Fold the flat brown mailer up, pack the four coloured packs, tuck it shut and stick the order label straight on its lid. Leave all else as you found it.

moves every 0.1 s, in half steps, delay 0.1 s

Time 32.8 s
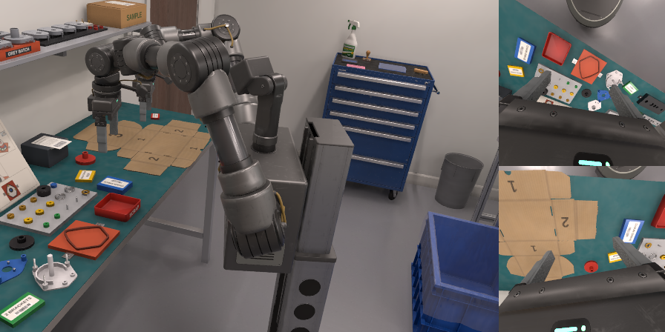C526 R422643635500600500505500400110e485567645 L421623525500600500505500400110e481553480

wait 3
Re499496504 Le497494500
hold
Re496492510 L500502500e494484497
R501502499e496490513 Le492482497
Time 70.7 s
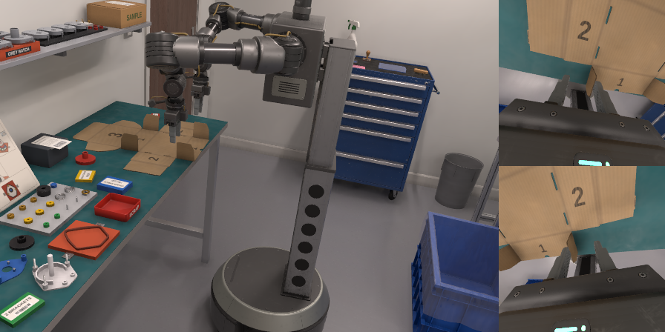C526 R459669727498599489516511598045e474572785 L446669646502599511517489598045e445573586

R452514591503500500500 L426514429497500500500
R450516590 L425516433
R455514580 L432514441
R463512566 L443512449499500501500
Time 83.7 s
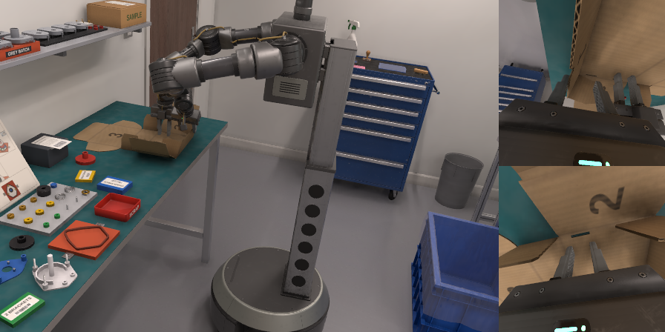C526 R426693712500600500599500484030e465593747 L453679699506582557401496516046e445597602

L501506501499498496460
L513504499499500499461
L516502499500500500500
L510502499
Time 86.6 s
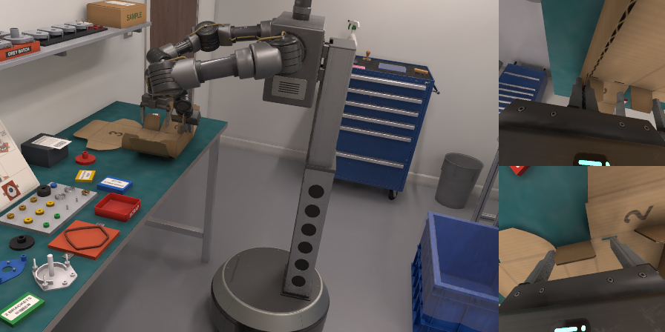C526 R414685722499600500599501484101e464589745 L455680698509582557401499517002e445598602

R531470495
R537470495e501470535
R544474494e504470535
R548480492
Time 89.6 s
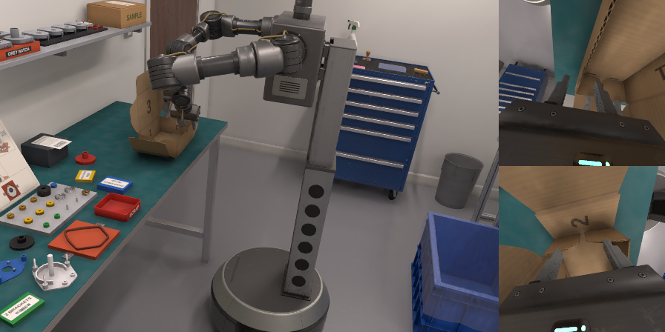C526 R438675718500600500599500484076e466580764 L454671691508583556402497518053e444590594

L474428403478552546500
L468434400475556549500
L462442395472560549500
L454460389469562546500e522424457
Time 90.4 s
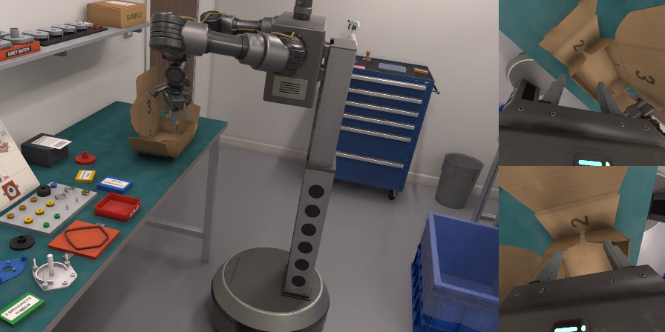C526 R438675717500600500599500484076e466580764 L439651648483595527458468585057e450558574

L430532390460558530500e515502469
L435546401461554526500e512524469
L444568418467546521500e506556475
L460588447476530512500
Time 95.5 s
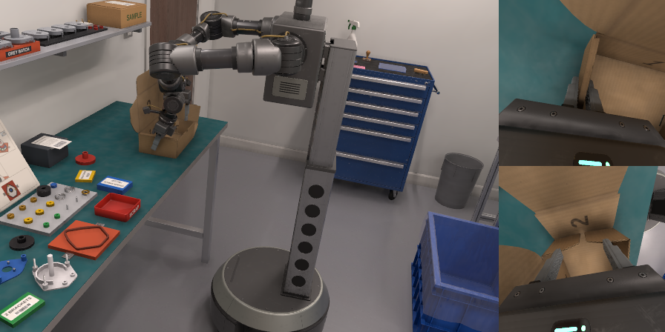C526 R438675717500600500599500484076e466580764 L425687662466594506516499599014e442586608

L492522497
L492520497
hold
L494510497499498499497
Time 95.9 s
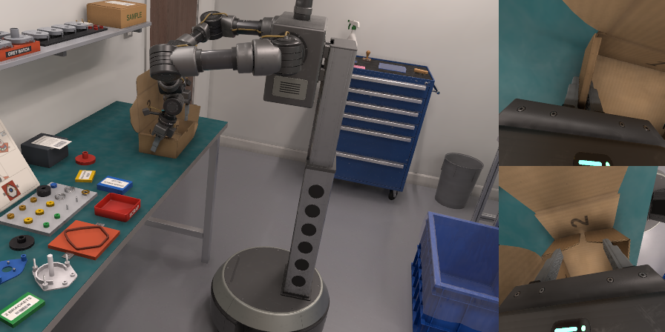C526 R438675717500600500599500484076e466580764 L425689662466594506517500599012e442588608

L494512497
L494518497
L496526499
L496532499500500500497
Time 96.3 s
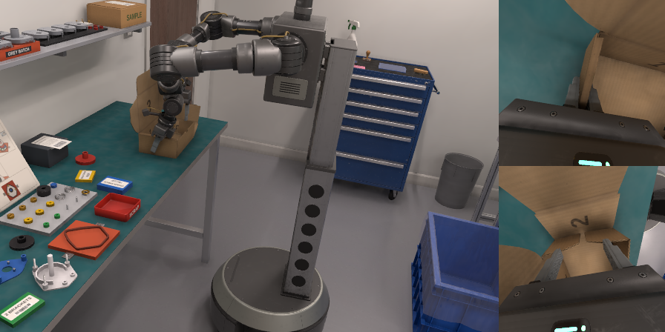C526 R438675717500600500599500484076e466580764 L424690662466594505516500599011e442588608

L496534499
L496540499
L494542500500500500503
L494540500
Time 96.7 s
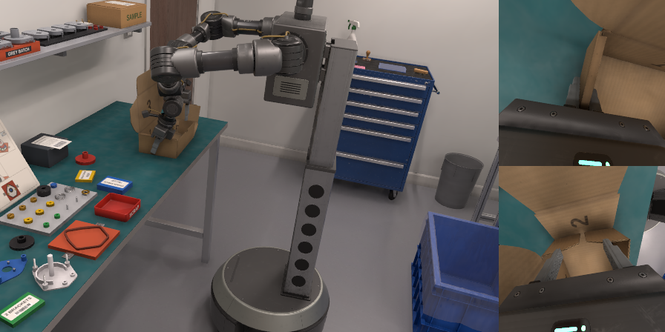C526 R438675717500600500599500484076e466580764 L425692662467594505516500599010e443589608

hold
hold
L492530500
L489520500
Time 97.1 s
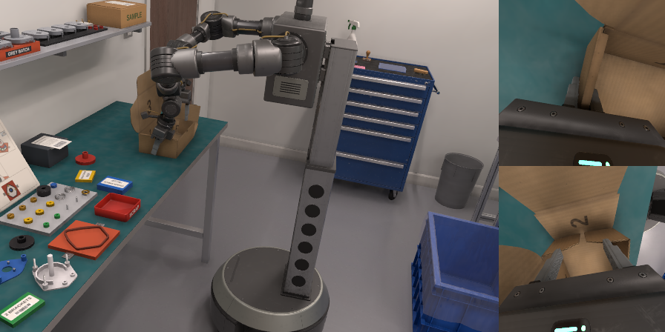C526 R438675717500600500599500484076e466580764 L425692662471595505516499599012e443590609

L489510500
L489508500
hold
hold
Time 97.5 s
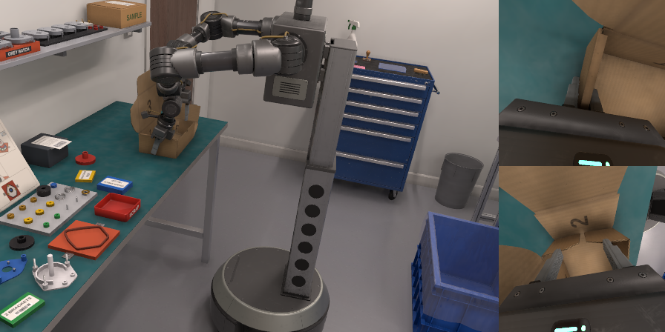C526 R438675717500600500599500484076e466580764 L425692662469595506516500599012e443590608

hold
R500474514500486500500
R502432526501470504482e507436530 Le501508501
R501408544505444511500
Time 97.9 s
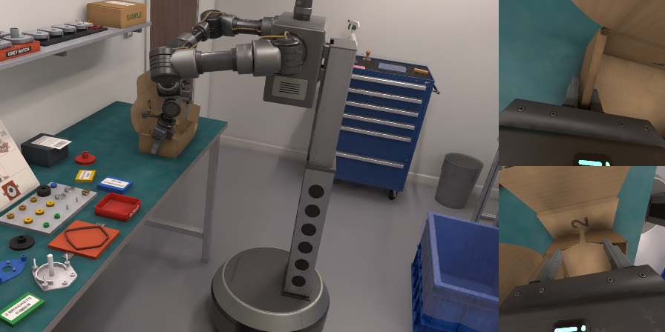C526 R438671719500600500600500490076e467579765 L425692662469595506516500599012e443589608

R506418561507422516500
R508440578511408517500
R510466591514406517500
R509492599517406517500
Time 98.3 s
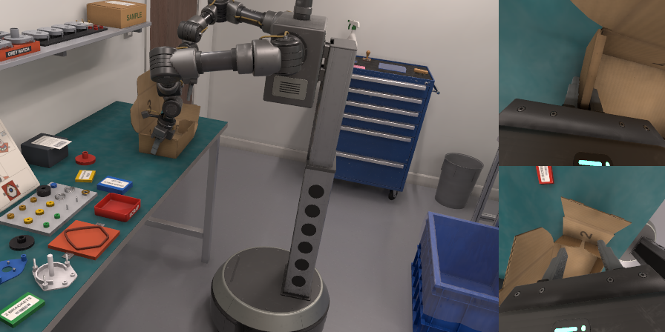C526 R440656732487599503589510544058e471563778 L425692662469595506517500599012e443589608

R511510606519408517500e555488589
R511522606525408517500
R509530599527414516500
R507554579522432512500
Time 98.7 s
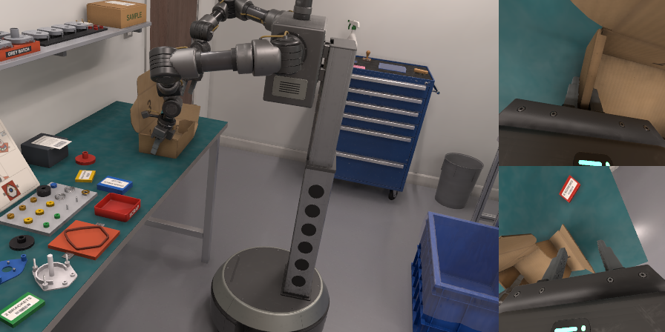C526 R443658753472596505543508590058e482560796 L425692662469595506517500599012e443589608

R502576557515456507500
R495586530510478504500
R491580511e493554498
R492562500
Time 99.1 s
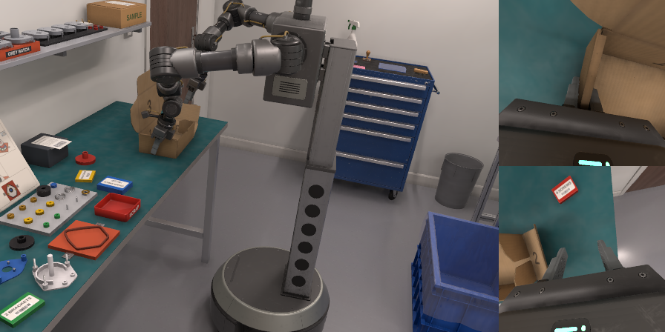C526 R444672763466594506517500599058e489569805 L425692662469595506517500599012e443589608

R494544500500500500500
R497522500e504526501
R499510499e503512506
Re501504501
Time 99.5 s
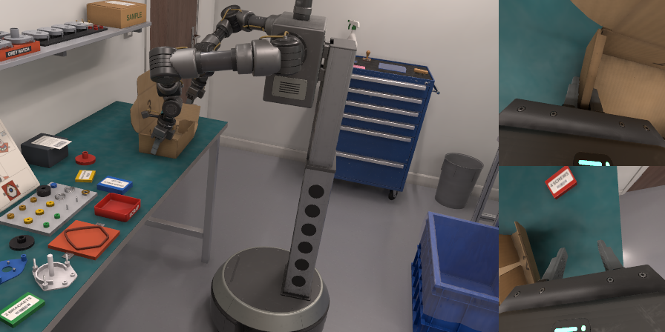C526 R443679763466594506516500599058e488577804 L425692662469595506517500599012e443589608

hold
hold
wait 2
R494502500
R493504501
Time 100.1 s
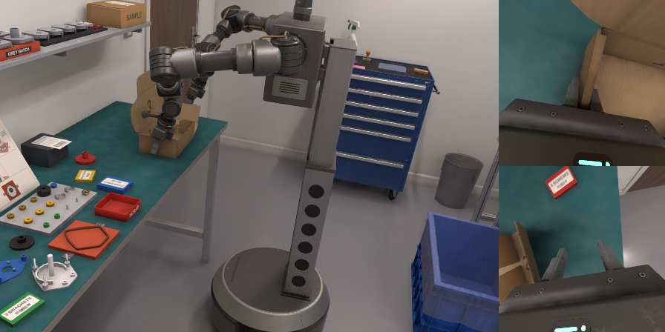C526 R443680763466594506516500599058e488577804 L425692662469595506517500599012e443589608

hold
hold
hold
R492494477
R487484454
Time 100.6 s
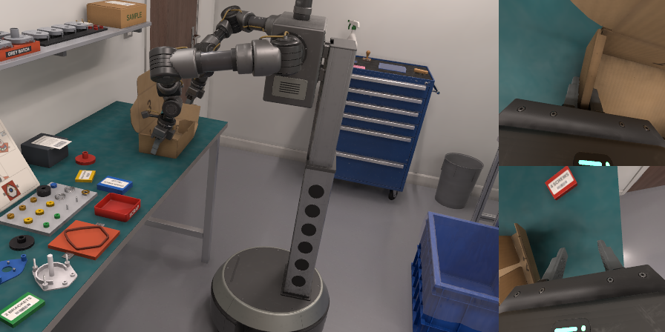C526 R443680763466594506516500599058e488577804 L425692662469595506517500599012e443589608

R484468440
R487456440
R486442436
R486438430
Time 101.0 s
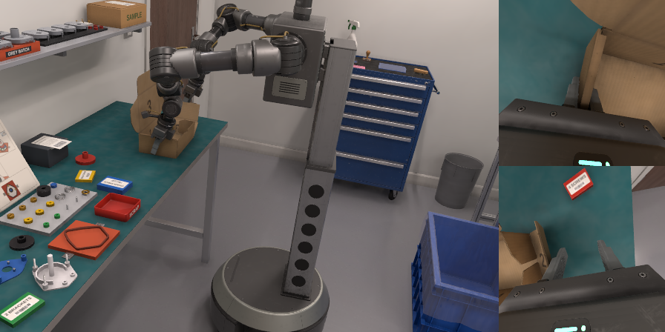C526 R440674753466594506517500599058e482574797 L425692662469595506517499599012e443589608

R483448422493500501500e470462451
R483466411484500501500e475482460
R482488403474500502500e484508474
R481506399467498504500e489528486
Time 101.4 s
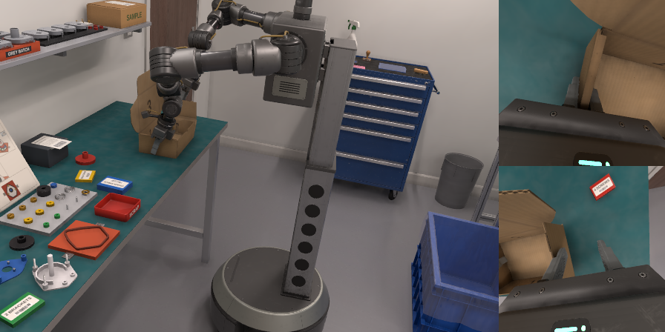C526 R438663737465594501517505598058e476567787 L425692662469595506517499599012e443589608

R482528409466498505500
R483542422467500506500
R490556443476500504500
R491560462483500503500
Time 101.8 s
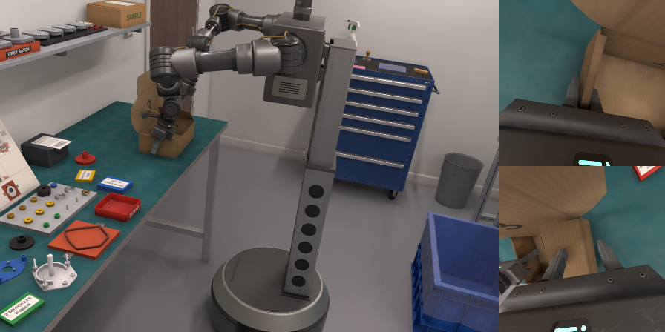C526 R435667718462590481516527595057e475576786 L425692662469595506517500599012e443589608

R495558480494500500500
R497556494507500499486
R499548504517498497500
R500542511524500496471
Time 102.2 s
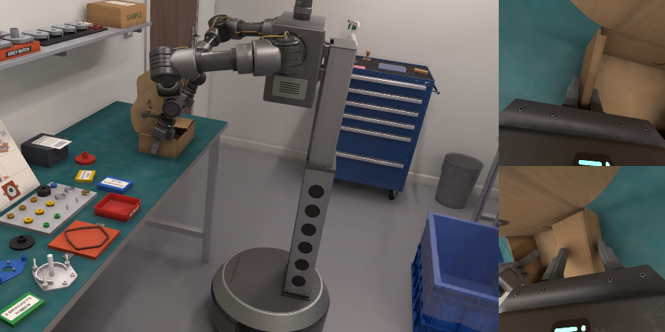C526 R434678713461589476516532594058e475587783 L425692662469595506517500599012e443589608

R500532517528500495500
R500526514530500493472
R498524510527500493500
R497522506523500495500
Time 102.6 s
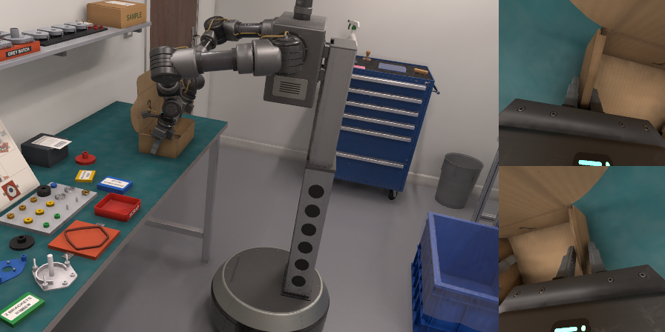C526 R435684717464593494516513598019e470587773 L425692662468595506517500599012e443589608

R494528508516500496496e488504459
R491530508509500497500e495512474
R490526507e499512490
hold
